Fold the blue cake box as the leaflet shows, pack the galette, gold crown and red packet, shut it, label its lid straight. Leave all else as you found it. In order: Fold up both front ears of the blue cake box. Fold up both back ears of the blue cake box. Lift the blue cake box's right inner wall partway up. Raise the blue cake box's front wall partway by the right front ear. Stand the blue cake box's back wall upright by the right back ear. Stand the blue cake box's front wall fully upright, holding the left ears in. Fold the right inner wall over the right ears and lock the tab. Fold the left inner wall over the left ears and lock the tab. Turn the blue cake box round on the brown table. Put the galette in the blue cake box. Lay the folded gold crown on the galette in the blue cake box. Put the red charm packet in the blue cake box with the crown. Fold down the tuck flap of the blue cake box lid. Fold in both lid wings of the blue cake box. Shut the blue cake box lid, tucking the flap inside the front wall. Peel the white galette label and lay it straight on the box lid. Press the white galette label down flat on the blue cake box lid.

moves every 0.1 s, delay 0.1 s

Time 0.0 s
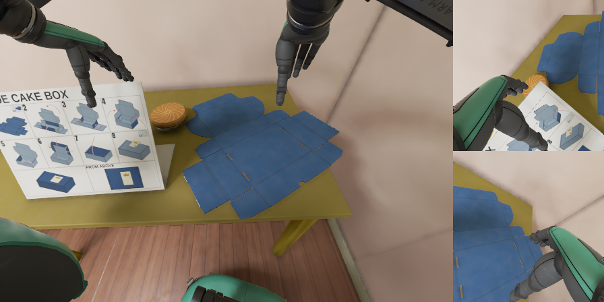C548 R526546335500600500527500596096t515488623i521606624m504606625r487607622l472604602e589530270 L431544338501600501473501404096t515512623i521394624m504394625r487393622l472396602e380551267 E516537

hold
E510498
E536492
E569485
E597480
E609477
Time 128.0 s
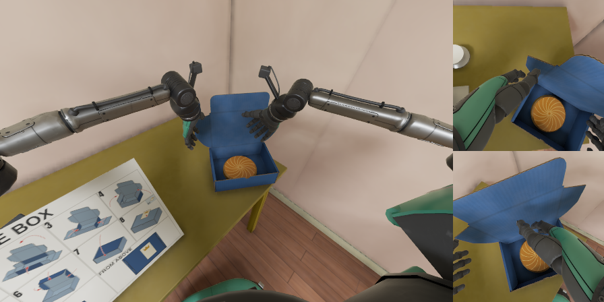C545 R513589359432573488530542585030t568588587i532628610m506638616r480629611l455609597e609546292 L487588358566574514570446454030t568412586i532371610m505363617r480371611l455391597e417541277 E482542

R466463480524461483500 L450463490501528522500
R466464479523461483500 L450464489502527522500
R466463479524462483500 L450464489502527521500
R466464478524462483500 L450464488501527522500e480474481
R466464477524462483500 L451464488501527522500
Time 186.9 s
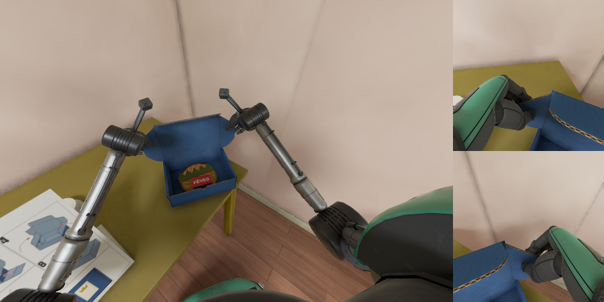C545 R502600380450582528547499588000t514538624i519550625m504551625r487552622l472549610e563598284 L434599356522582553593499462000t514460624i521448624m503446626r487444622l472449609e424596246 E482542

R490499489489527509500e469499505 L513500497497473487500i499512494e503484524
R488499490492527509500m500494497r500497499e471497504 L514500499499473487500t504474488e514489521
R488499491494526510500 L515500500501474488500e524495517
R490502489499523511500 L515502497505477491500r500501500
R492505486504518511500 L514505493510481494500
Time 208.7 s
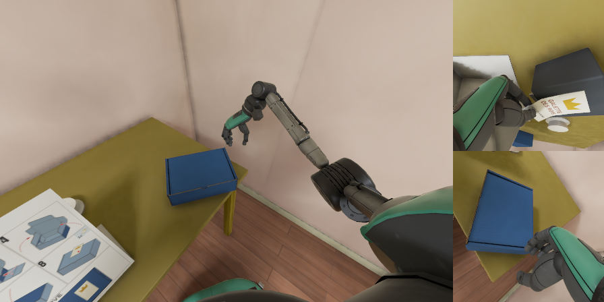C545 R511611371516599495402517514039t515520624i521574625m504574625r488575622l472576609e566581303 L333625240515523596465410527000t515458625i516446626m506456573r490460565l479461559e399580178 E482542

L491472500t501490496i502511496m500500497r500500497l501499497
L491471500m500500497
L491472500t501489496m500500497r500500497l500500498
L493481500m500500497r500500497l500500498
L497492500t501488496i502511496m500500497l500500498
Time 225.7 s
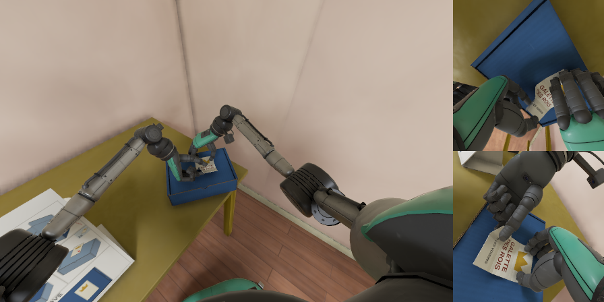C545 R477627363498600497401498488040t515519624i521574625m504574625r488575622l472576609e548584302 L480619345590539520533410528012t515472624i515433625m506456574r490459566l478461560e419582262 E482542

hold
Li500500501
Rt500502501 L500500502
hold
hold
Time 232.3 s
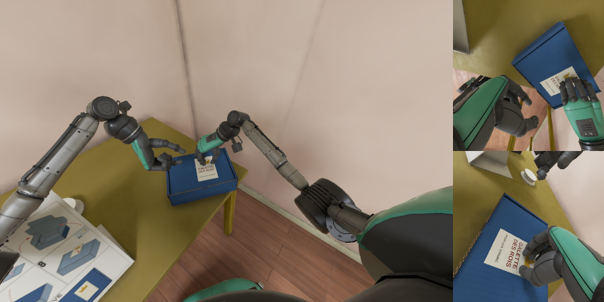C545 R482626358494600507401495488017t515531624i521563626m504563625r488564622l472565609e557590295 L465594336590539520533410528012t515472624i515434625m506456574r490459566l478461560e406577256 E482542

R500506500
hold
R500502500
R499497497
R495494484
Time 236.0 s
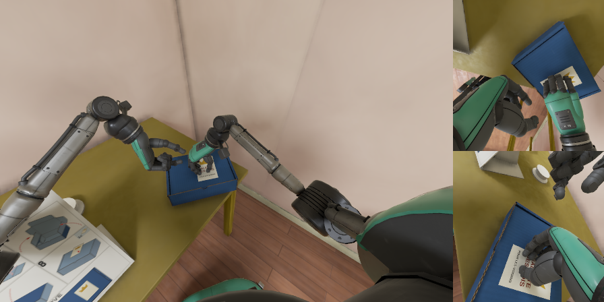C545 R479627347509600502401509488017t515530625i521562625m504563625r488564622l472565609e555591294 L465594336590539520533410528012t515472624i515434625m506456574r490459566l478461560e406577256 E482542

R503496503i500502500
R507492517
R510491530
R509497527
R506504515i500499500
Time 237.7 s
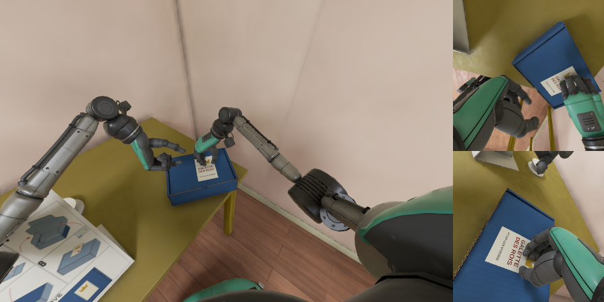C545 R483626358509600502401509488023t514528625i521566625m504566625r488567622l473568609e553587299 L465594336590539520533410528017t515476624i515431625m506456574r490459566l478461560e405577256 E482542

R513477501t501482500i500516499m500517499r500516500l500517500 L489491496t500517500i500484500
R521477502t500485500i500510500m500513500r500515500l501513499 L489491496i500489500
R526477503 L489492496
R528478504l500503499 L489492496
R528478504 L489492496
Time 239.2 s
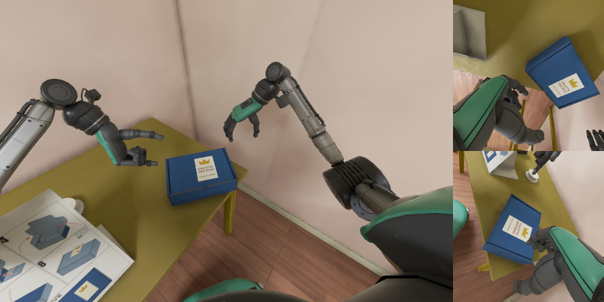C545 R515595362509600502401509488073t515503625i521591626m504591626r488591622l472592608e572578302 L451584332590539520533410528049t515498624i515409625m506456574r490459566l478461560e397572252 E482542

hold
L500500499
hold
hold
hold
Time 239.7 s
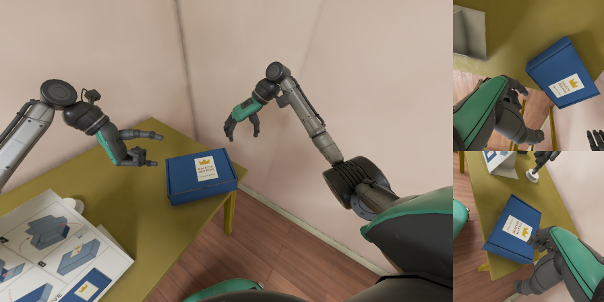C545 R515596363509600502401510488073t515503625i521591626m504591626r488591622l472592608e572578302 L451584332590539520533410528049t515498624i515409625m506456574r490459566l478461560e397572251 E482542

hold
hold
hold
hold
hold
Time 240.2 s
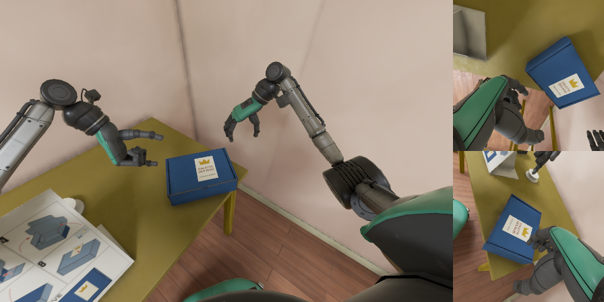C545 R515596363510600502401510488073t515503625i521591626m504591626r488591622l472592608e572578302 L451584332590539520533410528049t515498624i515409625m506456574r490459566l478461560e397572251 E482542

done
